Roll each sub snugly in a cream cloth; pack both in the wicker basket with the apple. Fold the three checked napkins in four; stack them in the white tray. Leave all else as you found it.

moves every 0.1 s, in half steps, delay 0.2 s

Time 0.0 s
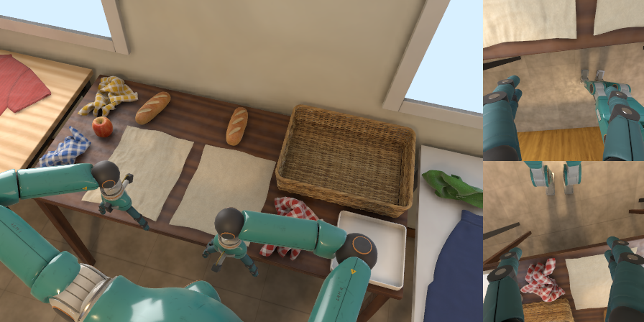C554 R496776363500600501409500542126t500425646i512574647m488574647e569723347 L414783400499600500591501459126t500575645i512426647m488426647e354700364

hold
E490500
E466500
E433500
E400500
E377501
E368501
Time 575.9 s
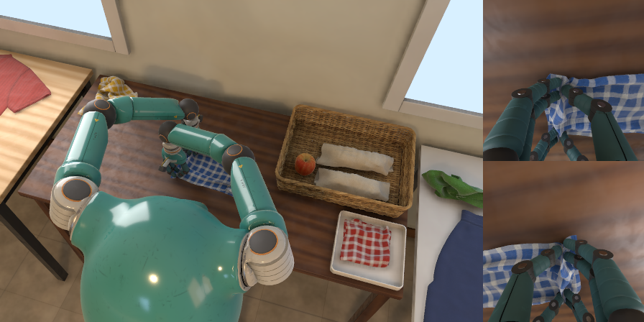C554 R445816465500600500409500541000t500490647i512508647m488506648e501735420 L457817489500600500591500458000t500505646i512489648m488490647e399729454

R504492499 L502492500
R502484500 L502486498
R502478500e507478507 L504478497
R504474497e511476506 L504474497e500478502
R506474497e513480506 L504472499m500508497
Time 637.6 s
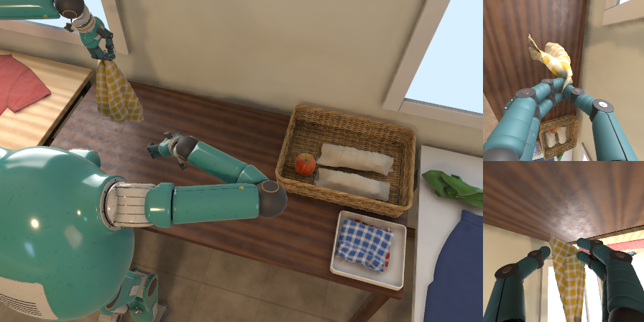C554 R435775467451563560423500436040t500471646i512528646m488528647e520727383 L399713505514594531526466590000t500507646i512495647m488497648e319658468

R483502510507502505500 L505500506493472489500
R483502510507502505500e495530509 L507502507493470489500
R483500510509502505500e493532507 L507502507493470489500e508494495
R483502508509504505500e492536503 L505500506495470488500
R485500508509504505500e490536499 L504496504495470488500
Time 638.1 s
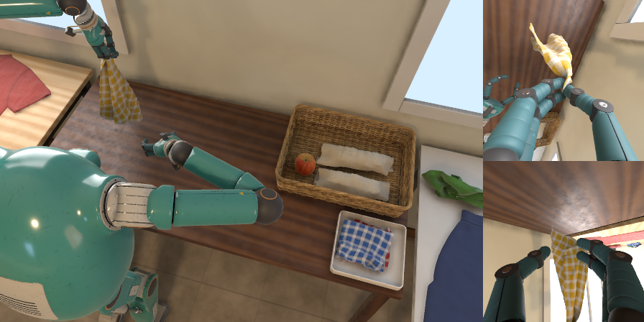C554 R431775470449556566421500439040t500471646i512528646m488528647e518736384 L401713507516594530500470595000t500507646i512495647m488497648e321658468

R485502508507502505500e490538497 L504502504493470489500
R487502507507502505500e490536497 L505502506493470489500
R489502507507504505500 L505500508495470488500
R488502505509504507500 L503502506495470488500
R488500505509502505500 L502498504495472490500
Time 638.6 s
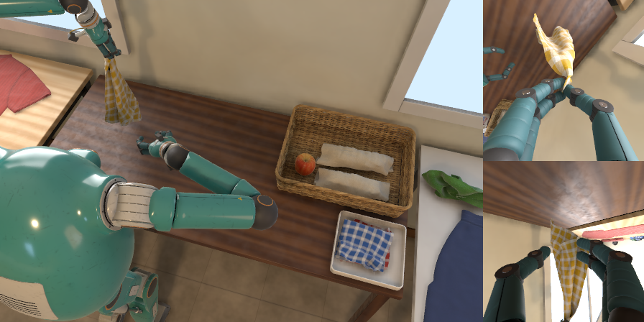C554 R426775472448548571419500441040t500471646i512528646m488528647e516746384 L403713508518594529467478592000t500507646i512495647m488497647e322657467

R490504503506502503500 L502500502495478492500
R494502505504502504500 L502500502495484492500
hold
hold
L500500500500500500500
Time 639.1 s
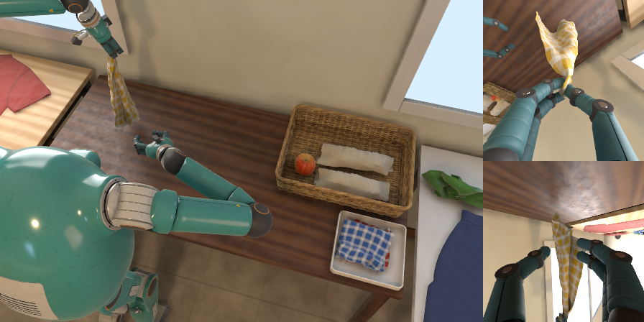C554 R424776474448541575418500443040t500471646i512528646m488528647e513754383 L403713509520594528446486583000t500507646i512495647m488497647e322656466

hold
hold
hold
hold
hold
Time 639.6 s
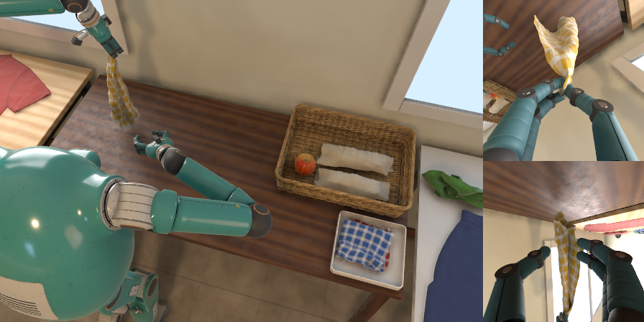C554 R424776474448541575418500443040t500471646i512528646m488528647e513754383 L403713510520594528445487582000t500507646i512495647m488497647e322656467

hold
hold
hold
hold
hold
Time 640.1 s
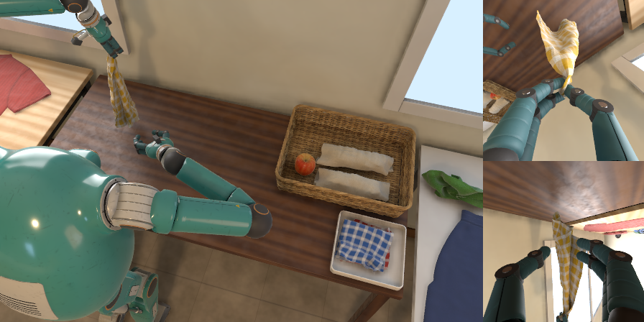C554 R424776474448541575418500443040t500471646i512528646m488528647e513754383 L403713510520594528445487582000t500507646i512495647m488497647e322656467

hold
hold
hold
hold
hold
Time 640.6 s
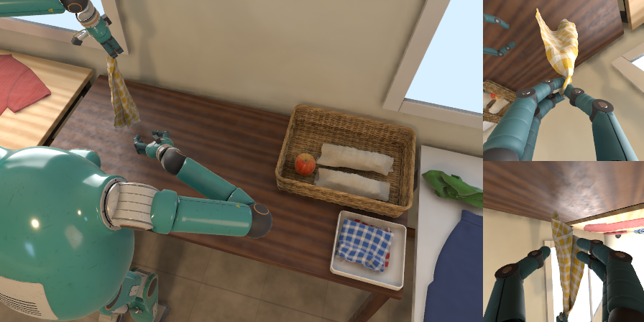C554 R424776474448541575418500443040t500471646i512528646m488528647e513754383 L403713510520594528445487582000t500507646i512495647m488497647e322656467

hold
hold
hold
hold
hold
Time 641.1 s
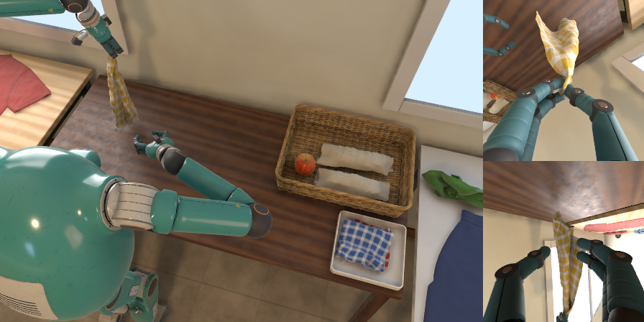C554 R424776474448541575418500443040t500471646i512528646m488528647e513754383 L403713510520594528445487582000t500507646i512495647m488497647e322656467

hold
hold
hold
hold
hold
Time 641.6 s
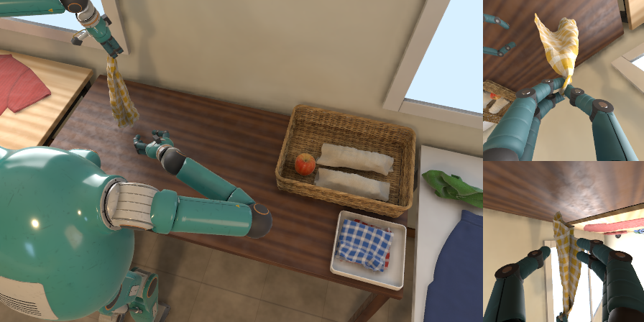C554 R424776474448541575418500443040t500471646i512528646m488528647e513754383 L403713510520594528445487582000t500507646i512495647m488497647e322656467

hold
hold
hold
hold
hold
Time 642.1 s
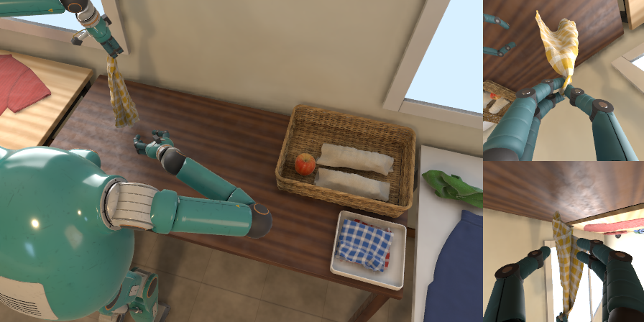C554 R424776474448541575418500443040t500471646i512528646m488528647e513754383 L403713510520594528445487582000t500507646i512495647m488497647e322656467

hold
hold
L500500502500494500500
L500500504500488500500
L500502504500484500500
L500502504500480500500
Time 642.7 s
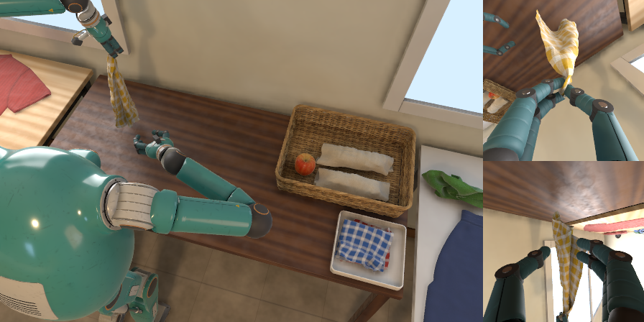C554 R424776474448541575418500443040t500471646i512528646m488528647e513754383 L403713510520594528444487582000t500507646i512495647m488497647e323656466

L501500506500476500500
L501500506500476500500
L501502506500476500500
L498502504500476500500
L498500504500476502500
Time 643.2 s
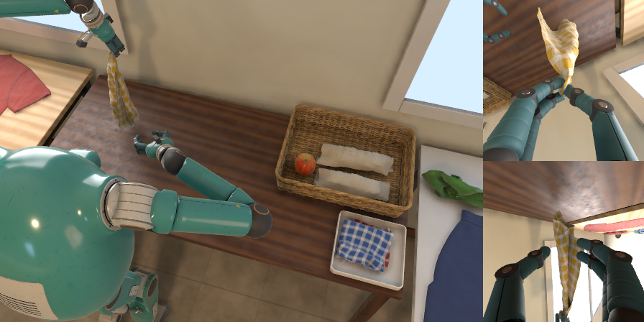C554 R424776474448541575418500443040t500471646i512528646m488528647e513754383 L403714511513594531428487568000t500507646i512495647m488498647e326655465

L498502504500478502500
L500502504502478500500
L500502504502476500500
L498500504500476500500
L498502504500478500500
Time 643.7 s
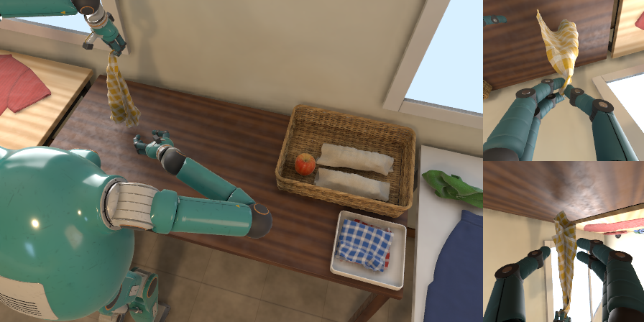C554 R424776474448541575418500443040t500471646i512528646m488528647e513754383 L403714513506594534415487551000t500507646i512495647m488498647e331654464

L498502504500478500500
L498502504500476500500
L498502504500476500500
L498502504500476500500
L498504502500478500500
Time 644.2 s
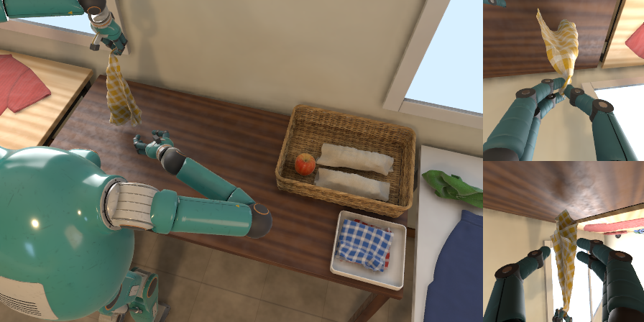C554 R424776474448541575418500443040t500471646i512528646m488528647e513754383 L402715514498594534406487531000t500507646i512495647m488498647e336653462

L498504502500478500500
L498502502500482500500
L500500502500486500500
hold
hold
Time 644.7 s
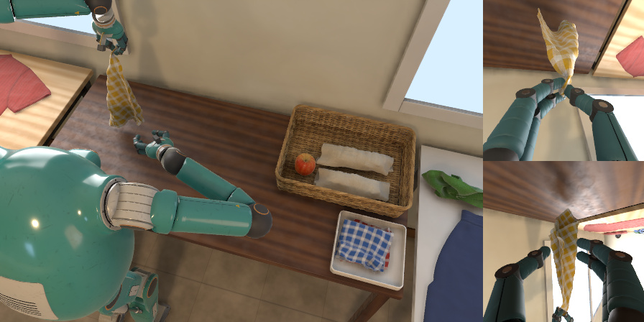C554 R424776474448541575418500443040t500471646i512528646m488528647e513754383 L402715514492594533402487512000t500507646i512495647m488498647e340653462

hold
hold
hold
hold
R501494508502502502500t500501500
R500488518504504502500t500504499i500497500m500497500
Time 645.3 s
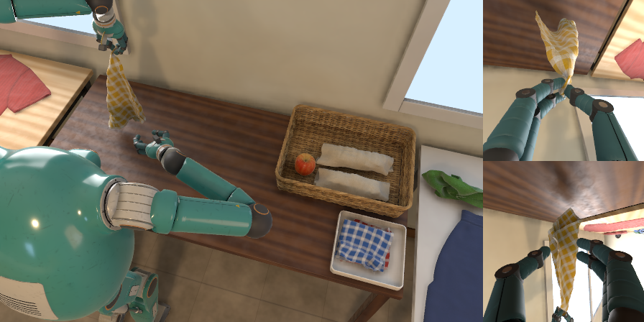C554 R424776474448541575418500443040t500471646i512528646m488528647e513754383 L402715515491594533401487510000t500507646i512495647m488498647e341653462

R499486528504508504500t500502500i500498500m500498500
R498486536506510503500t500504499i500497499m500497499
R496490539506510503500t500499500i500499500m500499500
R492496537504508504500t500499500
R486504536m500501500
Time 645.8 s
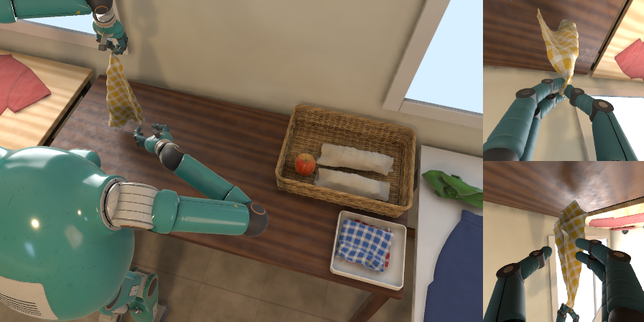C554 R424773481452536580415500448034t500474645i512526646m488526646e510758386 L402715515491594533401487511000t500507646i512495647m488498647e341653462

R483510534502502500500
R483514528
R486512518
R493506509
hold
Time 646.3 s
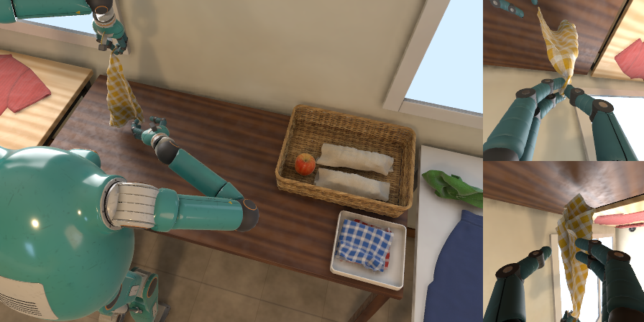C554 R420775489454534582413500451036t500473645i512526646m488526646e504765393 L402715515491594533401487511000t500507646i512495647m488498647e341653462

hold
hold
hold
hold
hold
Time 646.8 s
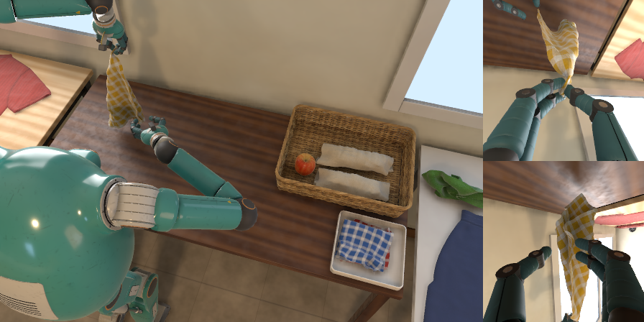C554 R419775490454534582413500451036t500473645i512526646m488526646e503766394 L402715515491594533401487511000t500507646i512495647m488498647e341653462

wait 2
R494504505
R489506509
R485508514
R482510518
R482512522
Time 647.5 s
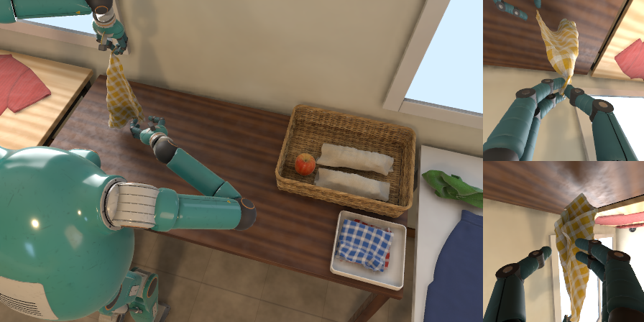C554 R419776490454534582413500451036t500473645i512526646m488526646e502767395 L402715514491594533401487511000t500507646i512495647m488498647e341653462

R482512524
R484512524
R486512524
R490510519
R493508515
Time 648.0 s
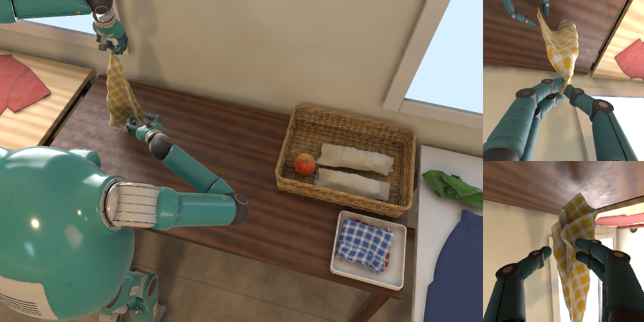C554 R414779497453534582413500451036t500473645i512526646m488526646e497771401 L402715515491594533401487511000t500507646i512495647m488498647e341653462

hold
hold
R500500500
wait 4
Rt500501500i500499500m500499500
Rt500505500i500495500m500496500
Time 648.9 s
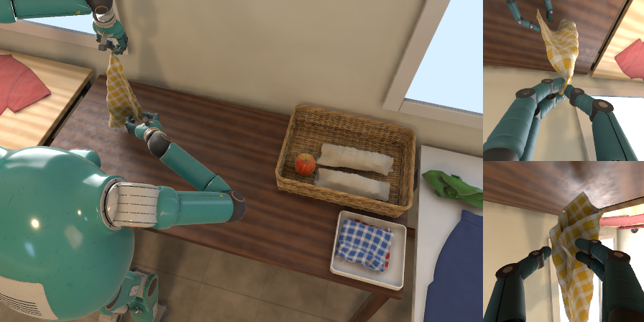C554 R412780500454534582413500451036t500473645i512526646m488526646e495772403 L402715515491594533401487511000t500507646i512495647m488498647e341653462

hold
Rt500504500m500496500
Rt500504500i500495500m500496500
Rt500504500m500496500
Rt500504500i500496500m500496500
Rt500504500i500495500m500496500
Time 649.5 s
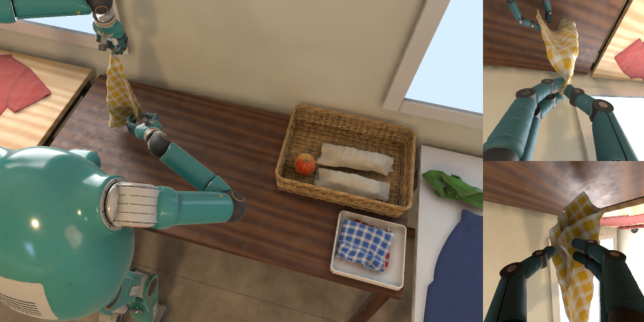C554 R412780500454534582413500451024t500479645i512520646m488521646e495772403 L402715515491594533401487511000t500507646i512495647m488498647e341653462

Rt500504500m500496500
Rt500504500i500495500m500496500
Rt500504500i500495500m500496500
Rt500504500i500495500m500496500
Rt500504500i500495500m500496500
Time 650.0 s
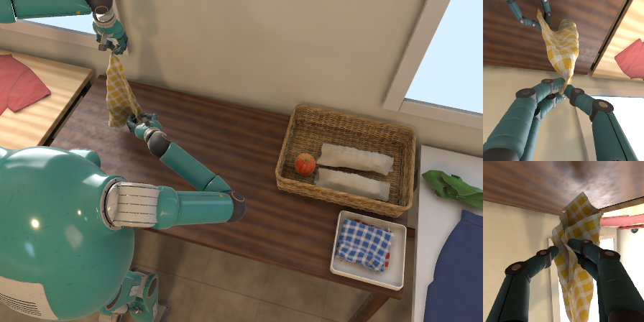C554 R412780500454534582413500451014t500484645i512514646m488516646e495772403 L402715515491594533401487511000t500507646i512495647m488498647e341653462

Rt500504500i500495500m500496500
Rt500504500i500495500m500496500
Rt500504500i500495500m500496500
Rt500504500i500495500m500496500
Rt500504500i500495500m500496500
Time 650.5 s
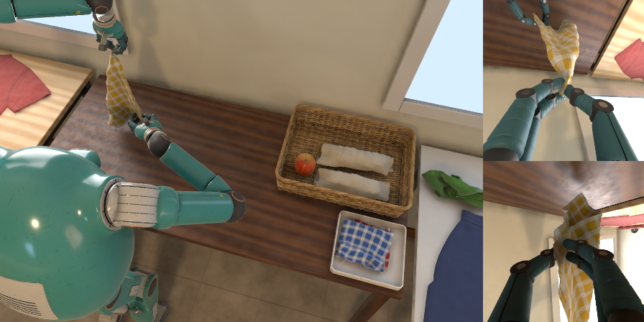C554 R412780500454534582413500451001t500491645i512507647m488510646e495772403 L402715515491594533401487511000t500507646i512495647m488498647e341653462

Rt500505500i500495500m500496500
Rt500505500m500495500
Rt500504499m500495500
Rt500502499i500496498m500494500
Rt500506498i500494498m500498499
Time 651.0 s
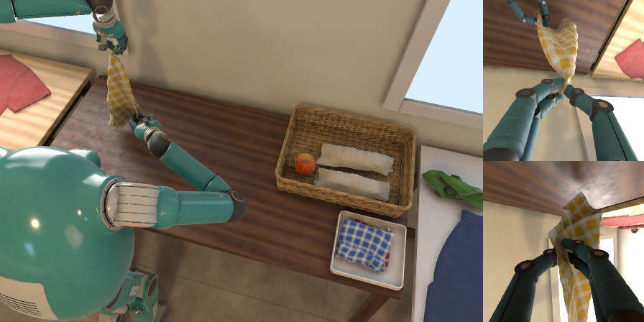C554 R412780500454534582413500451000t500493647i512505649m488506647e495772403 L402715515491594533401487511000t500507646i512495647m488498647e341653462

Rt500509496i500491496m500496497
Rt500512494i500489495m500494496
Rt500512495
hold
hold
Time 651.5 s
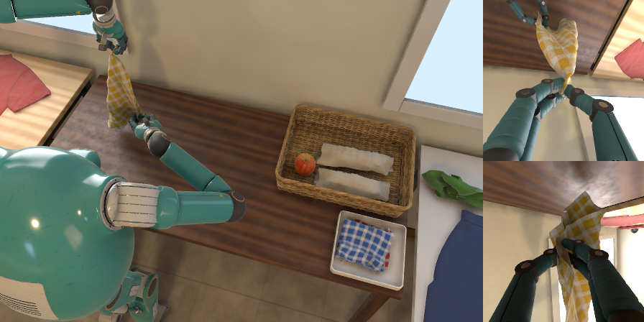C554 R412780500454534582413500451000t500493647i512505648m488504647e495772403 L402715515491594533401487511000t500507646i512495647m488498647e341653462

hold
hold
hold
hold
hold
hold
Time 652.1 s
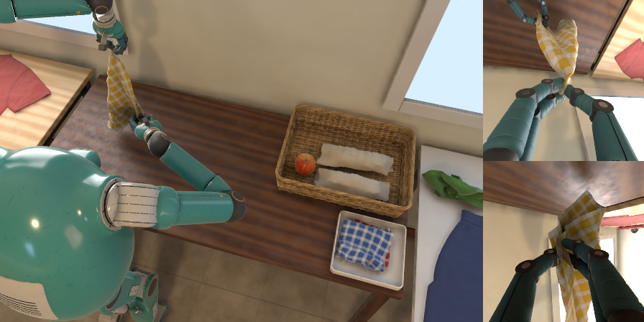C554 R412780500454534582413500451000t500494647i512505648m488504647e495772403 L402715515491594533401487511000t500507646i512495647m488498647e341653462

hold
hold
hold
hold
hold
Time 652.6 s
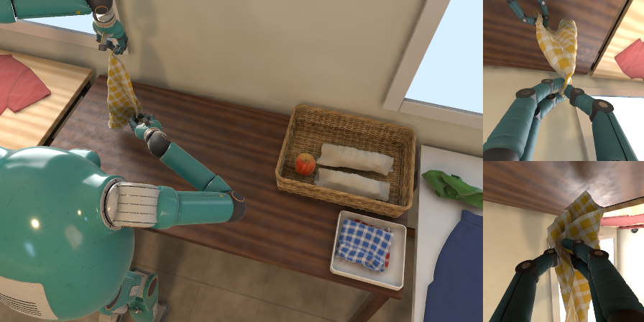C554 R412780500454534582413500451000t500494647i512505648m488504647e495772403 L402715515491594533401487511000t500507646i512495647m488498647e341653462

hold
hold
hold
hold
hold
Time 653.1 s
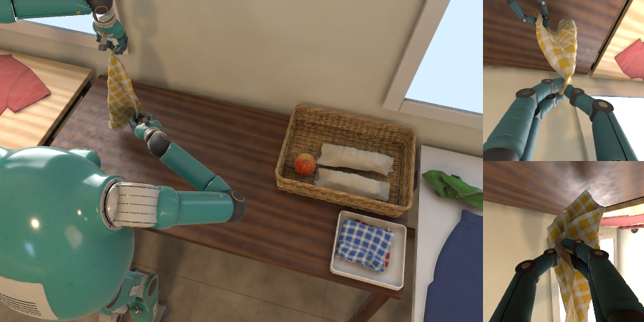C554 R412780500454534582413500451000t500494647i512505648m488504647e495772403 L402715515491594533401487511000t500507646i512495647m488498647e341653462

hold
hold
hold
hold
hold
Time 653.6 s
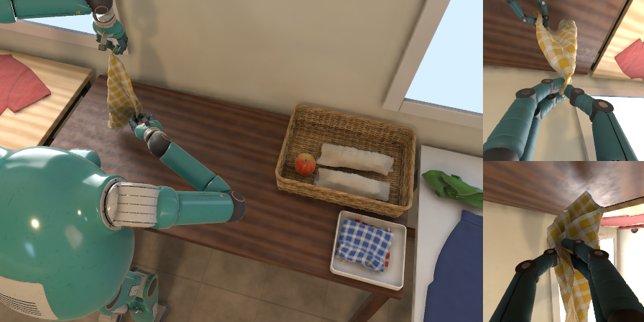C554 R412780500454534582413500451000t500494647i512505648m488504647e495772403 L402715515491594533401487511000t500507646i512495647m488498647e341653462

hold
hold
R506496499498496498500 L496500500
R514492501493490495500 L490500501
R522488502489486491500 L484500504
R528486501487484487500 L482502504500498498500
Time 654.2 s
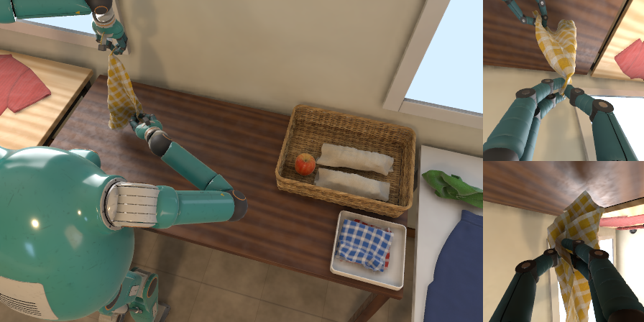C554 R413780500452535580414500449000t500494647i512505648m488504647e496770404 L401715515491594533401487511000t500507646i512495647m488498647e341653462

R530482499484482486500 L480502504
R530480499485482487500 L480502504
R530478501485482487500 L482502504
R530480501485482487500 L484504502498500498500
R530478501485482487500e512410515 L484502504
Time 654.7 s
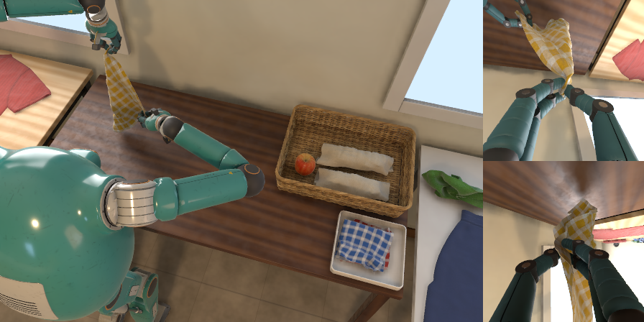C554 R419776499446549569422502437000t500494647i512505648m488504647e508746411 L397716516492594533401488510000t500507646i512495647m488498647e336653462

R530478501485482487500e505426512 L484504504
R528474503485482487500 L486504501
R526476501484482486500 L488508501500498500500
R526474501486482485500 L488506501500498498500
R526474501486484483500 L488506501
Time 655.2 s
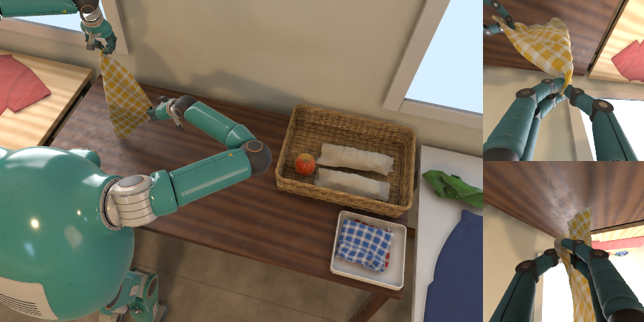C554 R428769500443565550435501424000t500494647i512505648m488504647e511724414 L392717516492594532401489510000t500507646i512495647m488498647e332653462

R526472499486484481500 L488508501498500498500
R526470499488486481500 L488510501498500498500
R528470501490486481500 L488516501498500498500
R528470501490486479500 L490518501498500498500
R526468501488486479500 L490518501
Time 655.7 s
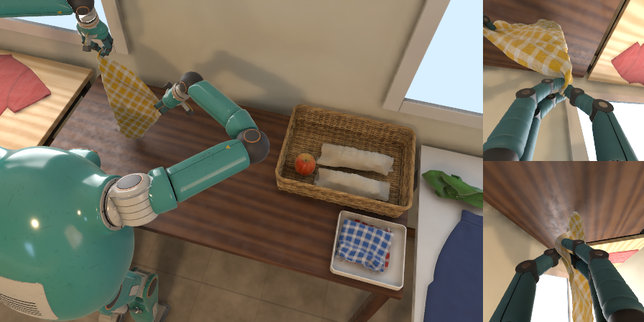C554 R435762499448579534447501415000t500494647i512505648m488504647e509716418 L389719516494595531401491509000t500507646i512495647m488498647e329653463

R526468501488488479500 L492518501500502496500
R524468502488488479500 L492520499
R522468504490486479500 L494522499498500496500
R519468504490486479500 L496520500
R516468502492488479500 L498520500498500498500
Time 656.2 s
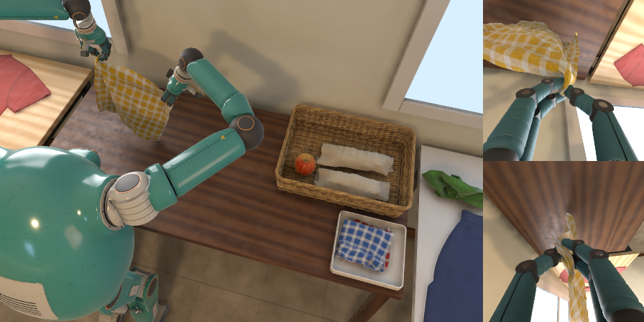C554 R443754499461590519458501409000t500494647i512505648m488504647e505709423 L387725516496595530401493510000t500507646i512495647m488498647e325654464

R514468503494492477500e476464521 L500522500498502498500e498502502
R514470503495494474500e476462519 L500522500498504496500
R512468503497494474500 L500522500
R511470505499494474500 L500524500498502498500
R509468505499494474500 L502524500498504496500
